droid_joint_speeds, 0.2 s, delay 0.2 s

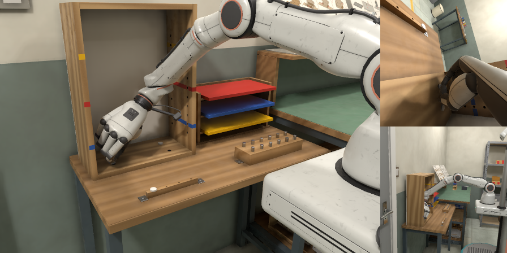R joints -9 69 58 -101 -81 42, 724 299 30, 31 38 -87, -67 74 9, 0, tips 24 56 154, 27 74 157, 9 62 101, -14 58 90, -30 56 81. Torso joints 515. Base. Camera -181 561 480, 80 -49 -35, -52 -85 0

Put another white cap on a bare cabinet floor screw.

[0.00, -0.02, 0.00, 0.00, -0.02, 0.03, 1.00, 0.000, 0.000, 0.000, 0.000, 0.000, 0.000, 0.000, 0.000, 0.000, 0.000, 0.000, 0.000, 0.000, 0.000, 0.000, 0.000, 0.000, 0.000, 0.00]
